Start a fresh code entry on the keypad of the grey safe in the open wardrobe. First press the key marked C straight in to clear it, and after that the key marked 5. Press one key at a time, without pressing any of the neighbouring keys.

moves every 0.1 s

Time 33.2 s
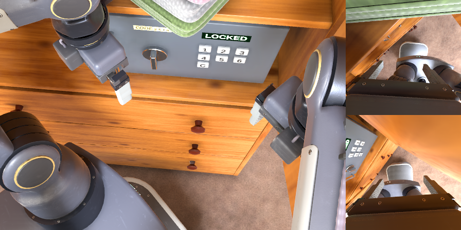C570 R534638280500600500563500423110e518590204 L466648316500600500564500423110e391594294

R499500499500500500478 L499500499
R498502502504498500500
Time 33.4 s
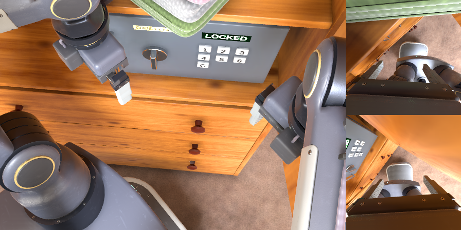C570 R534638280500600500564500423109e518590204 L466648316500600500564500423110e391594294

R496506508510496501460
R492511513515494502464 L500499499
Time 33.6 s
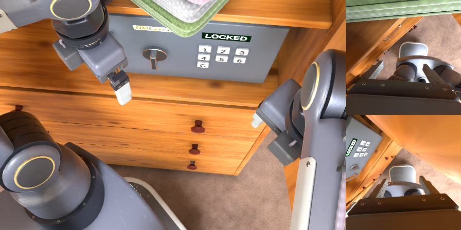C570 R533640283499600510566508426080e518590202 L466648316500600500564500423110e391594294

R490515516517493502460
R488517518517491501471
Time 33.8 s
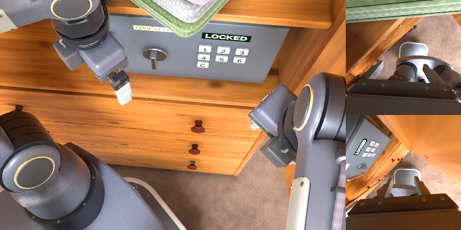C570 R531642285497598519569516430059e516590198 L466648316500600500564500423110e391594294

R487518519517491500464
R486519519517490500500
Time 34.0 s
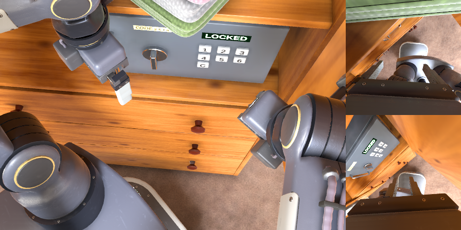C570 R528648291495594534575526439024e514590195 L466648316500600500564500423110e391594294

R487519518517490499469
R488519518517490498500
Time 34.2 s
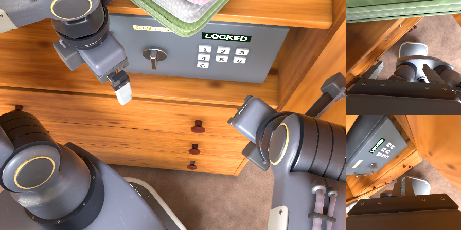C570 R525652295493589545580532449002e513590193 L466648316500600500564500423110e391594294

R487518518516489497500
R487518518515489495500
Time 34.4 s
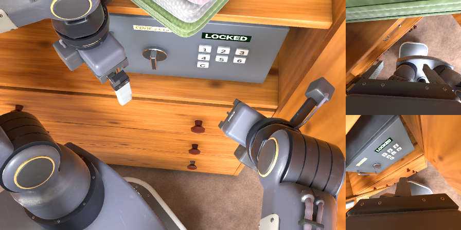C570 R522656299491584554585535460000e513590192 L466648315500600500564500423110e391594294

R488518518515489494500
R488518518515490493500
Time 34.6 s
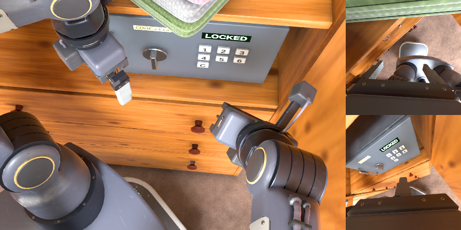C570 R520660303490578562589535471000e513590193 L466648316500600500564500423110e391594294

R488517518514491491500
R489518519514492489500
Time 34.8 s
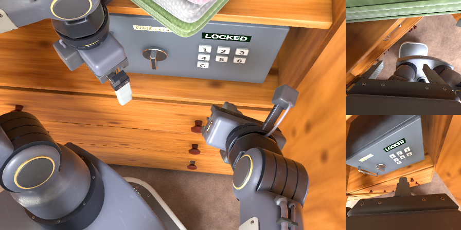C570 R518663306491573568592532478000e514590195 L466648315500600500564500423110e391594294

R490517520513493488500
R491516519512495487500
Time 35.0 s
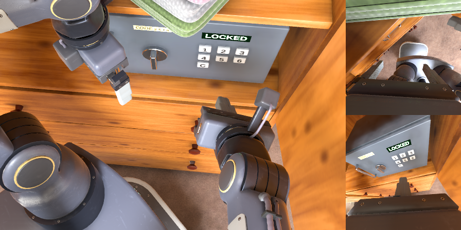C570 R515668311494566575596523487000e517590198 L466648316500600500564500423110e391594294

R492513517511497488500
R492511515510498490500
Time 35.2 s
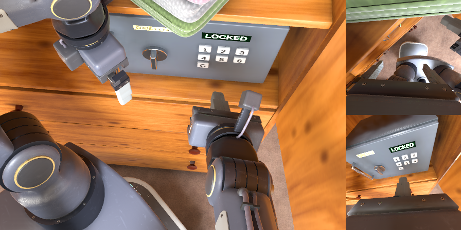C570 R514671315498560580598516491000e517590204 L466648316500600500564500423110e391594294

R493510515510500489500
R495510516511502488500e478494536
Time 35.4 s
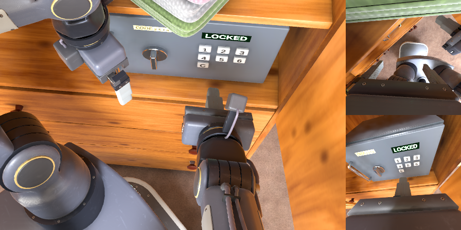C570 R513673317501556583599511492000e513588210 L466648316500600500564500423110e391594294

R497507513509502489500e484497530
R500504507505502493500
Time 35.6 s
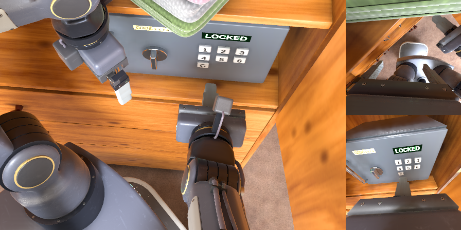C570 R512675321508549587600502490000e509588217 L466648316500600500564500423110e391594294

R499501503503501496500
hold
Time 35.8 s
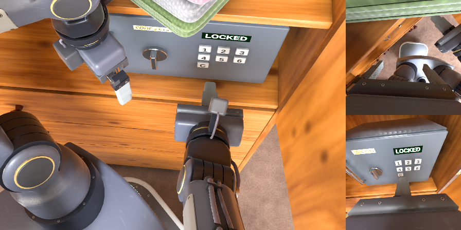C570 R512675322509547588599500490000e508588220 L466648316500600500564500423110e391594294

hold
R500499499
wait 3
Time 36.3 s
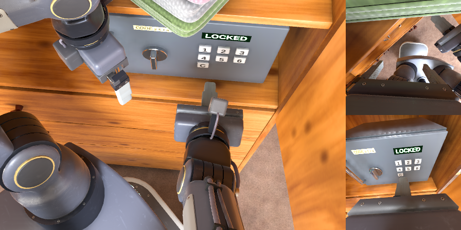C570 R512675322509547588599500490000e508588220 L466648316500600500564500423110e391594294

R499499499
hold
R500499499
R500499499
hold
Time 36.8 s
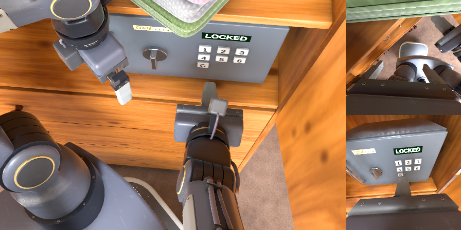C570 R512675321509547588599500490000e508587219 L466648316500600500564500423110e391594294

R499504502502500500500
R498514508506500500500
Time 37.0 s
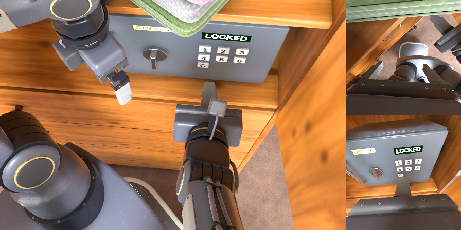C570 R511676322509545589599500490000e508588221 L466648315500600500564500423110e391594294

R497525514509500499500
R495533519511500499500
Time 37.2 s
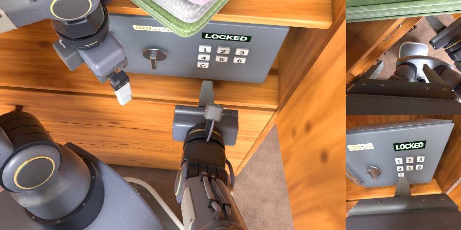C570 R511683326510538592599500490000e509590231 L466648316500600500564500423110e391594294

R495534522511500499500
R496527524509500499500
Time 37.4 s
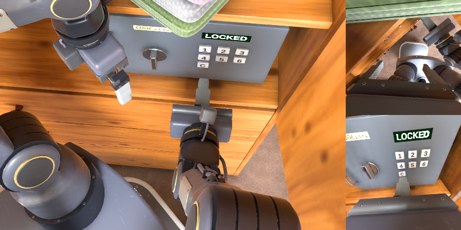C570 R510688330510533594599500490000e510596248 L466648316500600500564500423110e391594294

R499517524506500499500
R501507520503500500500
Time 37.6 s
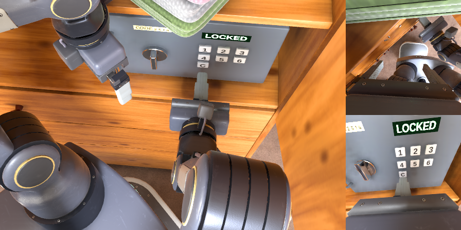C570 R510693335510528595599500490000e510601257 L466648316500600500564500423110e391594294

R501500515
R500498511
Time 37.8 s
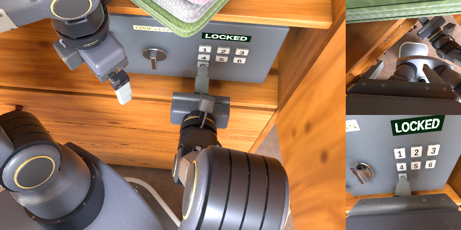C570 R510693339510528596599500490000e510603259 L466648316500600500564500423110e391594294

R500499509
hold
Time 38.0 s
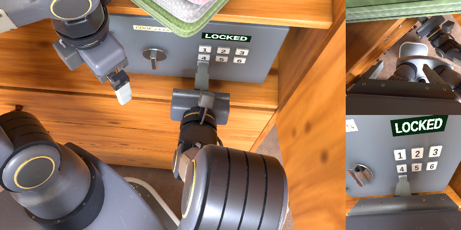C570 R510693341510528596599500490000e510603259 L466648315500600500564500423110e391594294

R500499502
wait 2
R499499494
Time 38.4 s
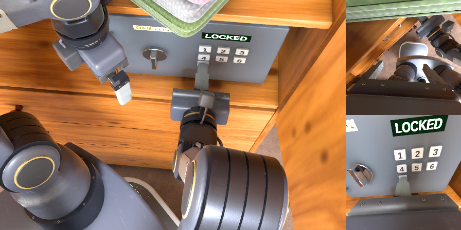C570 R510693341510528596599500490000e510603259 L466648316500600500564500423110e391594294

R500498486
R507491484e502491487
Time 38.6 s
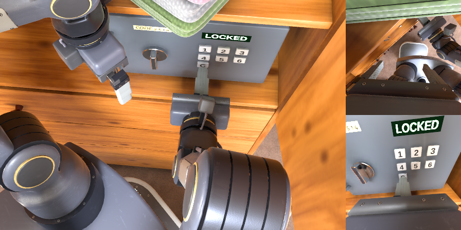C570 R510693338510528596599500490000e510602258 L466648316500600500564500423110e391594294

R516484486e506488478
R520480493e510488474
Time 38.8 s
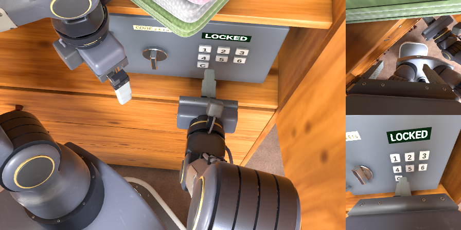C570 R514689335510528596599500490000e511600254 L466648316500600500564500423110e391594294

R520481500
R513488506
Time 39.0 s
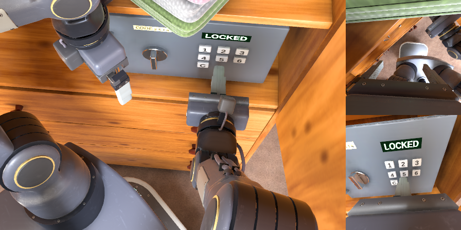C570 R518685336510528596599500490000e514597248 L466648316500600500564500423110e391594294

R505496510
R501499511
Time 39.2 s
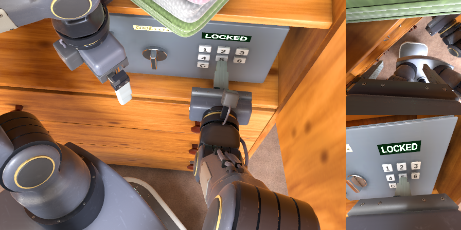C570 R519684338510528596599500490000e514598248 L466648316500600500564500423110e391594294

R500499509
R500499505
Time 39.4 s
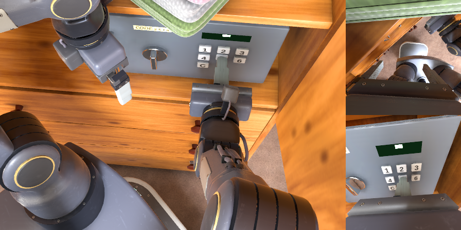C570 R519684340510528596599500490000e514598249 L466648316500600500564500423110e391594294

hold
hold
R499499493
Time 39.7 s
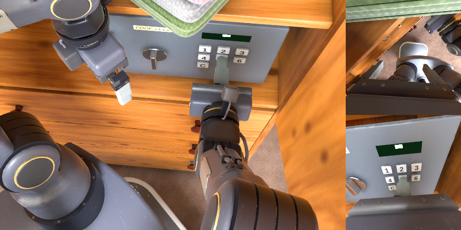C570 R519684340510528596599500490000e514598249 L466648315500600500564500423110e391594294

R498499483501500500540
R497497473501500500540
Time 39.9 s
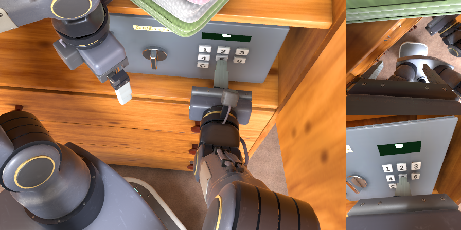C570 R519684337510528596599500490000e514597248 L466648316500600500564500423110e391594294

R496494467500500500540
R496491464500500500540
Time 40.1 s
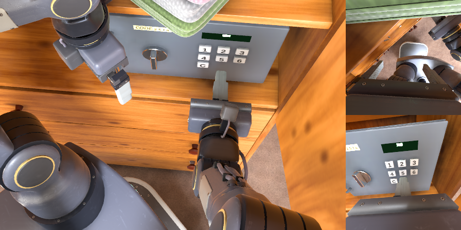C570 R518683330510528596599501490001e515595243 L466648316500600500564500423110e391594294

R496489465500500500540
R497488469500500500540
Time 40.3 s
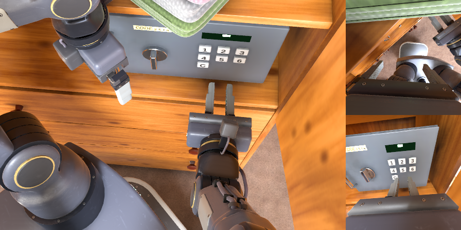C570 R517681322510527596599501490030e515593237 L466648316500600500564500423110e391594294

R497489475500500500540
R498491482500500500540
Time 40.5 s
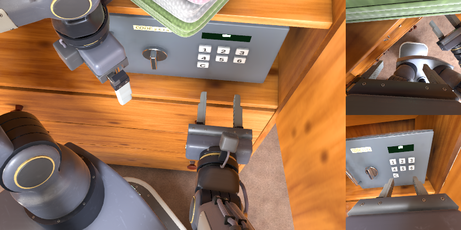C570 R517679318510527596599501490052e514591230 L466648316500600500564500423110e391594294

R498493489500500500540
R499496495500500500537
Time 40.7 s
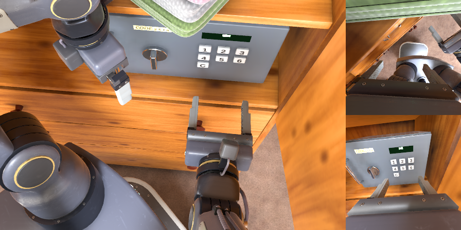C570 R516677314510528596599501490088e514590226 L466648316500600500564500423110e391594294

hold
hold
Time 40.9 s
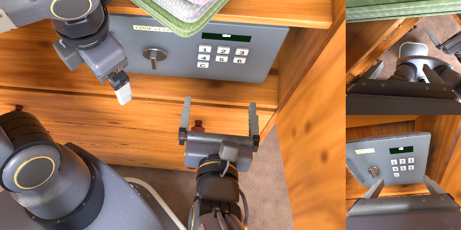C570 R516677314510528596599501490110e514590225 L466648316500600500564500423110e391594294

hold
hold
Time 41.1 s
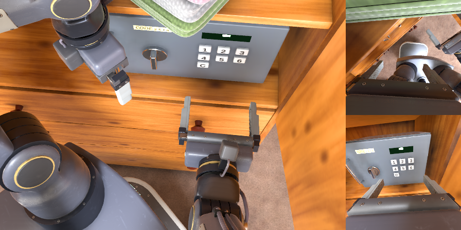C570 R516677314510528596599501490110e514590225 L466648316500600500564500423110e391594294

hold
hold
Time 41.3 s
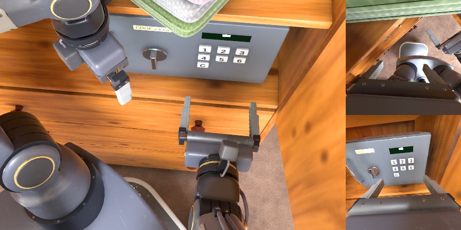C570 R516677314510528596599501490110e514590225 L466648316500600500564500423110e391594294

hold
hold
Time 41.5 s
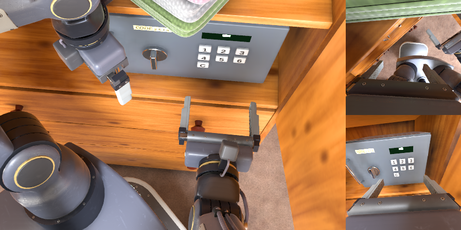C570 R516677314510528596599501490110e514590226 L466648316500600500564500423110e391594294

hold
hold
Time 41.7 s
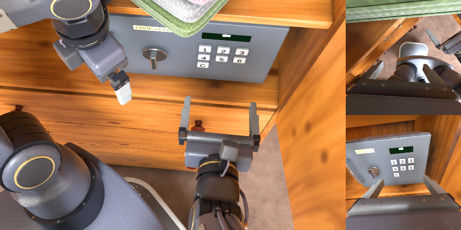C570 R516677314510528596599501490110e514590226 L466648316500600500564500423110e391594294

done
